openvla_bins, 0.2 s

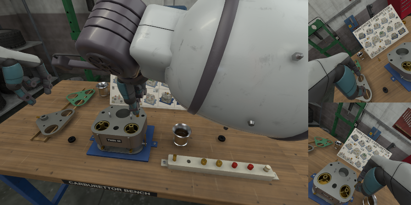R -52 11 424, 2 77 63, 11 -63 77, 0, tips 21 45 153, 24 71 155, 9 55 79. L -366 -27 453, 0 81 59, -19 58 -79, 23, tips 21 -28 154, 23 -88 155, 8 -54 93. Camera 1284, -1 -81 -59

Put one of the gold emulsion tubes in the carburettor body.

90 115 142 128 120 122 0 128 128 128 128 128 128 128 128 128 128 128 128 128 128 128 50 128 128 128 128 128 128 128 128 128
